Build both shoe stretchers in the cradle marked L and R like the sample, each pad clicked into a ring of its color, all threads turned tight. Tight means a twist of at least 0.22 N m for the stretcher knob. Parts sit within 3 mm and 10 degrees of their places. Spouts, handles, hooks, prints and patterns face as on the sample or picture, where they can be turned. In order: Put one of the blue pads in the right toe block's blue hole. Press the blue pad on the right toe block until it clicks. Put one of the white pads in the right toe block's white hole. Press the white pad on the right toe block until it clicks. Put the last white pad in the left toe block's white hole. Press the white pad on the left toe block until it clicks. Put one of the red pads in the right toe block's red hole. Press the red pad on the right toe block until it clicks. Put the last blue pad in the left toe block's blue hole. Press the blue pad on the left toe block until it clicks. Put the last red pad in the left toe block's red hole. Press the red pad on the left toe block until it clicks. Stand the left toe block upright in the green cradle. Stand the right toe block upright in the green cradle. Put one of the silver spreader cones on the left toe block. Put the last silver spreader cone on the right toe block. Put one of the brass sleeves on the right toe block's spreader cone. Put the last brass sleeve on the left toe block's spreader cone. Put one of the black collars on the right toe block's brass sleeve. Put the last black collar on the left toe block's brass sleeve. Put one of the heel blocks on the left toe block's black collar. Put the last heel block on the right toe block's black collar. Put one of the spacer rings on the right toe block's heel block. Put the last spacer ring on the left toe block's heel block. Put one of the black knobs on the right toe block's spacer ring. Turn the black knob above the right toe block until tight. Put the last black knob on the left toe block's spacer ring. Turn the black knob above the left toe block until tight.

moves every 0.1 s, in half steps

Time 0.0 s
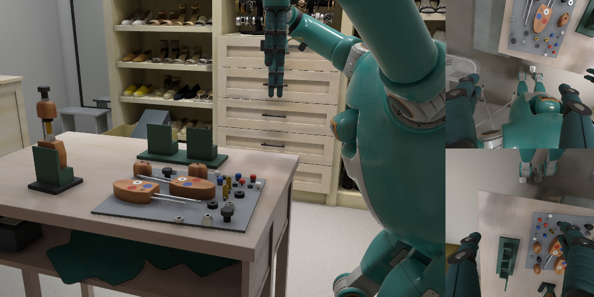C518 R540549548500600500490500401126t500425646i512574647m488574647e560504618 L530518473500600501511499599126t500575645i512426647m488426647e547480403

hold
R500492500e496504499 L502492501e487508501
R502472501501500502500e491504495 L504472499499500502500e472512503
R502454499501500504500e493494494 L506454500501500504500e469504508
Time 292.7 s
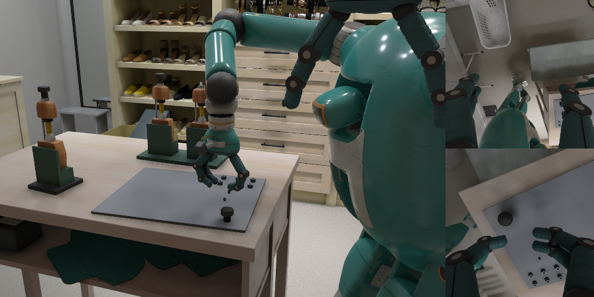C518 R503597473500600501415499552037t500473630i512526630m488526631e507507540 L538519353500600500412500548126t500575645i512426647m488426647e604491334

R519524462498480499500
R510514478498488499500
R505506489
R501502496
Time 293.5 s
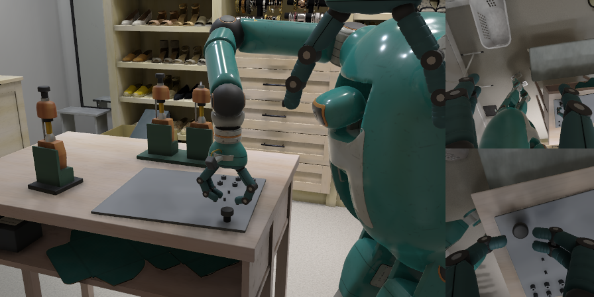C518 R505601467500600500410500543037t500473630i512526630m488526631e506511534 L538519353500600500412500548126t500575645i512426647m488426647e604491334

R499510502500498500500
R499522502
R500532500e499512489
R498534499e499514487
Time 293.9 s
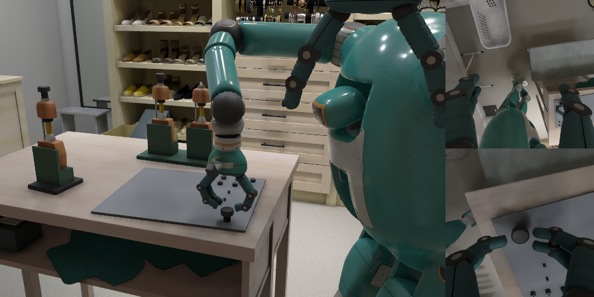C518 R505605467500600500410500543037t500473630i512526630m488526631e505513533 L538519353500600500412500548126t500575645i512426647m488426647e604491334

R500526500501500502500e500516492
R502518501e499514496
R500508500500500500500e501506498
hold
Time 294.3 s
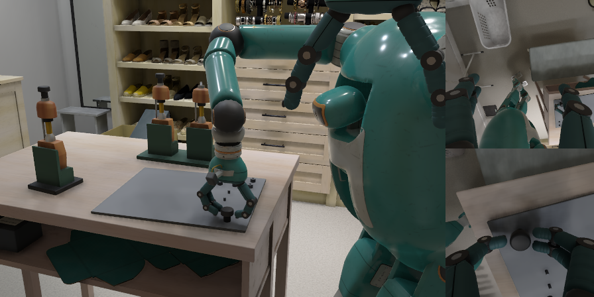C518 R505609467499600501410499543037t500473630i512526630m488526631e505516532 L538519353500600500412500548126t500575645i512426647m488426647e604490334

hold
hold
Rt500504500i500496500m500496500
Rt500505500i500495500m500495500
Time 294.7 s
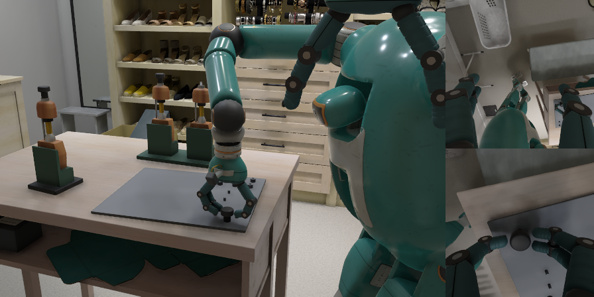C518 R505609467499600501409499543035t500473630i512526630m488526631e505515532 L538519353500600500412500548126t500575645i512426647m488426647e604490334

Rt500505500m500495500
Ri500495500m500495500
Rt500502500i500495500m500495500
Rt500502500i500495500m500495500
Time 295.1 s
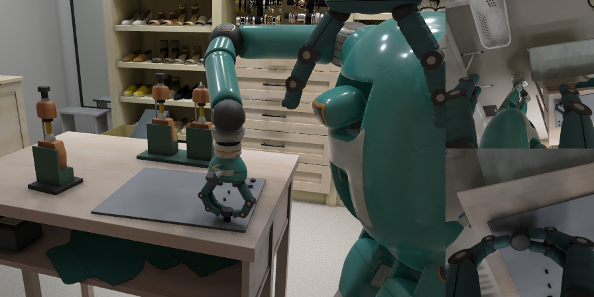C518 R505609467499600501409499543024t500478630i512519630m488519631e506515532 L538519353500600500412500548126t500575645i512426647m488426647e604490334

Rt500498500i500495501m500499500
Rt500499499i500499500
Rt500504497i500498498m500497498
Rt500509496i500496497m500494497
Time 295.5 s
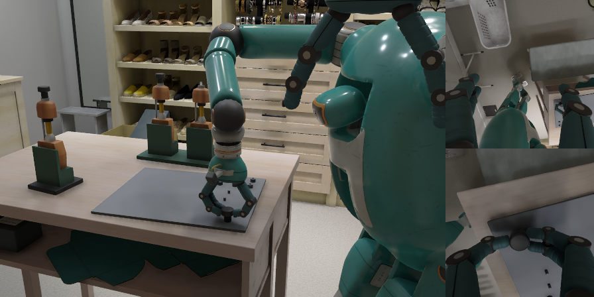C518 R505609467499600501409499543023t500477629i512517631m488518631e505515532 L538519353500600500412500548126t500575645i512426647m488426647e604490334

Rt500506498i500498498m500496498
Rt500505498i500497498m500495498
Ri500496498
Rt500506498i500494498m500494498
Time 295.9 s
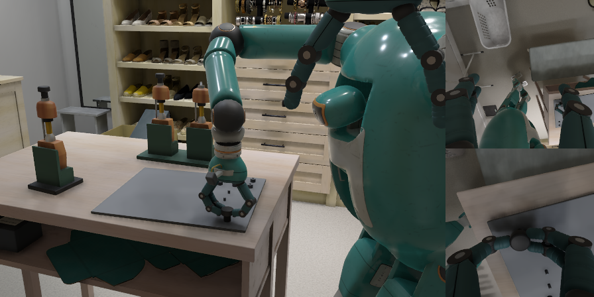C518 R505609467499600501410499543021t500479629i512517630m488518630e505515532 L538519353500600500412500548126t500575645i512426647m488426647e604490334

Rm500493498
R500498500t500507497
R500488500
R498474501t500508497i500494498m500493497
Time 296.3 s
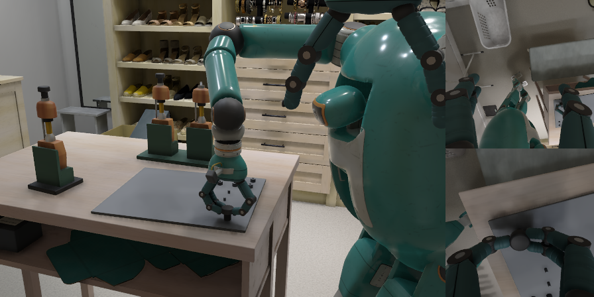C518 R505608467499600501409499543020t500479629i512517630m488517631e506515533 L538519353500600500412500548126t500575645i512426647m488426647e604490334

R495450509500490500500
R494430523500476500500
R492422543500468500500
R488422559500466500500t500508496e519444567
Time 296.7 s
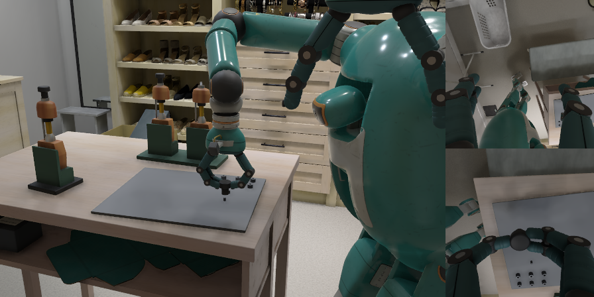C518 R504592474499600501403499525020t500479629i512517630m488517631e507506540 L538519353500600500412500548126t500575645i512426647m488426647e604490334

R485426570501466498500t500509496i500493497m500492496e525446575
R483428576501464498500
R482434582500464500500
R481436586500464500500
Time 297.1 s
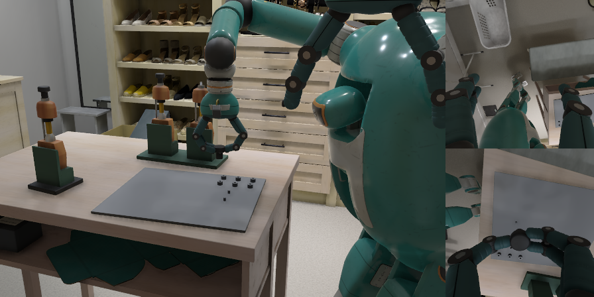C518 R500577492499600500400499499020t500480629i512516630m488517630e514496558 L538519353500600500412500548126t500575645i512426647m488426647e604491334

R481440586502464499500
R480442588502462499500
R480444590500462500500e556478567
R479448592500464500500
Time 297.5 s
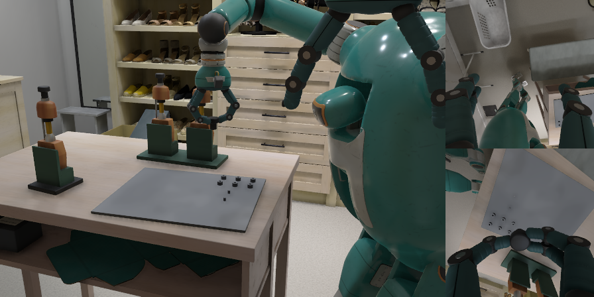C518 R497565509500600500403500474020t500480629i512516630m488517630e526491575 L538519353500600500412500548126t500575645i512426647m488426647e604490334

R481448592502464501500
R479452592502462501500
R477452593500462500500
R478456596502464499500
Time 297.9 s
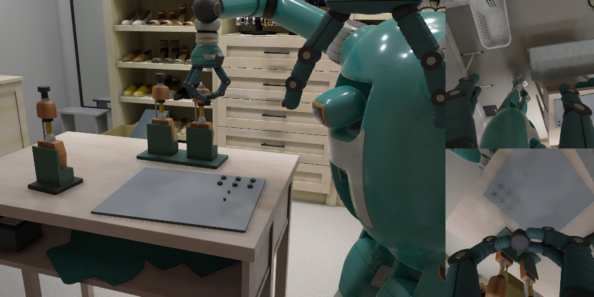C518 R492554530500600500414500449020t500480629i512516630m488517630e539490587 L538519353500600500412500548126t500575645i512426647m488426647e604490334

R480458596502464501500
R479460598502462501500e544496529
R477464599502462501500e539496523
R477470598500464500500e532502519
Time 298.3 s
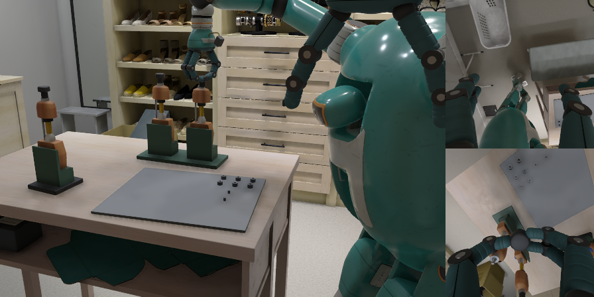C518 R488545552500600501432501427020t500480629i512516630m488517630e549490594 L539519353500600500412500548126t500575645i512426647m488426647e604490334

R477478598500464500500e525504515
R479484594502466501500
R483494576502472501500
R488502553502480501500
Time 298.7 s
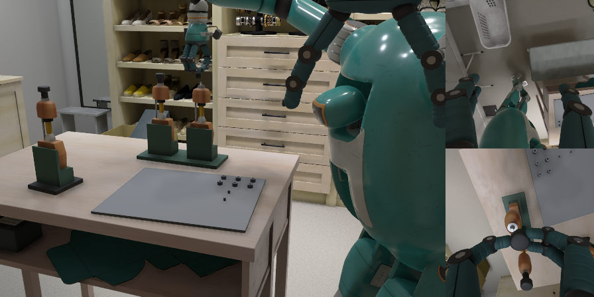C518 R484542573501600500453501412020t500480629i512516630m488517630e554491597 L538519353500600500412500548126t500575645i512426647m488426647e604490334

R492502531502488501500i500492496m500491496
R496502514
R499500504
R499500502
hold
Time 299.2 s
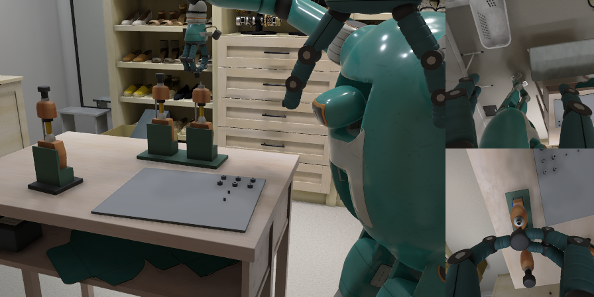C518 R483542576501600501456501410020t500480629i512516630m488517630e554491597 L538519353500600500412500548126t500575645i512426647m488426647e604490334

R500500500500498500500
hold
hold
hold
R502500499
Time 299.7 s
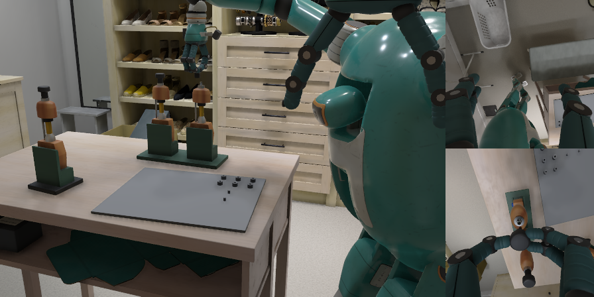C518 R483542576501600501457501410020t500480629i512516630m488517630e554491597 L538519353500600500412500548126t500575645i512426647m488426647e604490334

R507500498
R509500496
R509502496
R507502496
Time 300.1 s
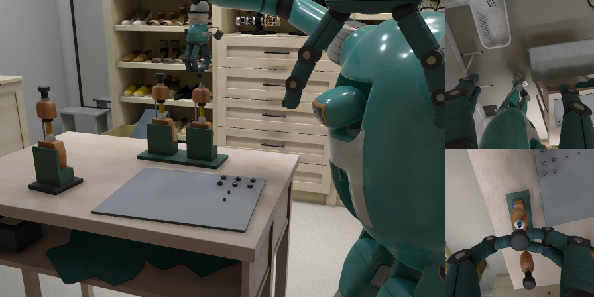C518 R485542576501600501457501410020t500480629i512516630m488517630e555491598 L538519353500600500412500548126t500575645i512426647m488426647e604490334

R507504496
R505506495
R504508499
R502510501
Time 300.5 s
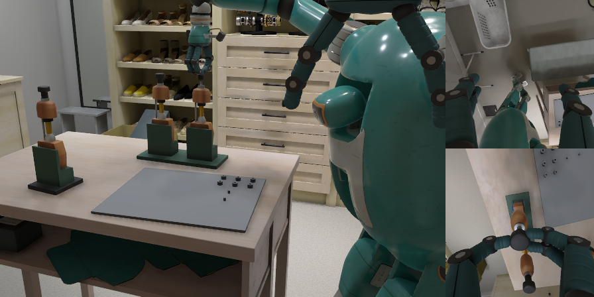C518 R486544575501600501457501410020t500480629i512516630m488517630e556491598 L538519353500600500412500548126t500575645i512426647m488426647e604490334

R500512500
R500510500
R500510500
R500510500
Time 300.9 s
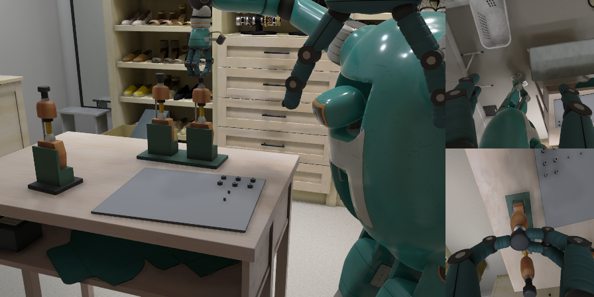C518 R486546575501600501457501410020t500480629i512516630m488517630e556492598 L538519353500600500412500548126t500575645i512426647m488426647e604490334

R500508500
hold
hold
R500502500500546500500
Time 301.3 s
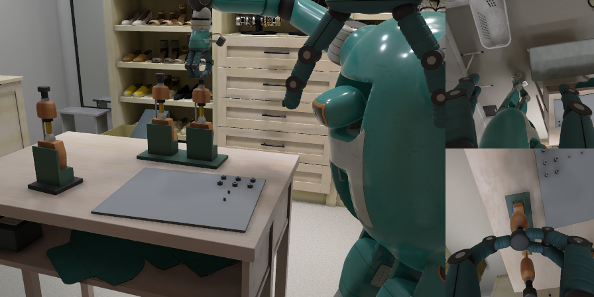C518 R486547575501600501457501410020t500480629i512516630m488517630e557492598 L538519353500600500412500548126t500575645i512426647m488426647e604490334

R500502500500590500500
R500502500500604500500
R500502500500604500500
R500502500500604500500e502496499
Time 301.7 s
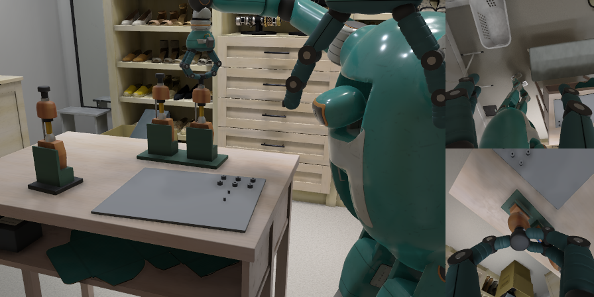C518 R486547575501600501412501453020t500480629i512516630m488517630e557492598 L538519353500600500412500548126t500575645i512426647m488426647e604490334

R500502500498604499500
R500502500498604499500
R499502502500606500500
R500502500500606500500
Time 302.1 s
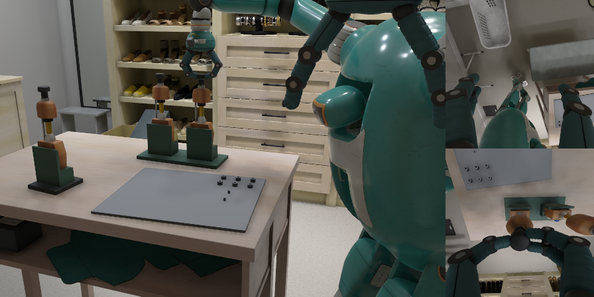C518 R486547575501600501408500539020t500480629i512516630m488517630e557492598 L538519353500600500412500548126t500575645i512426647m488426647e604490334

R500502500500604500500e502496499
R500502500500604500500
R500502500500606500500
R500502500498606499500
